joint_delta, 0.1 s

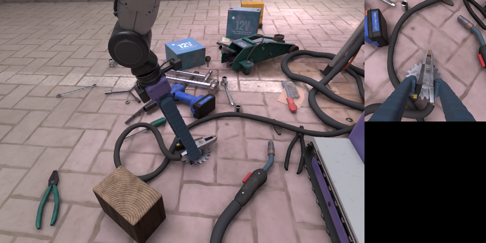R joints -78 106 50 -21 39 152, 256 628 54, 17 -26 -95, -82 -57 0, 52. Torso joints 7. Camera -284 554 630, 75 12 -65, 13 -99 -4

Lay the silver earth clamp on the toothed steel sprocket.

R502501499503497516493
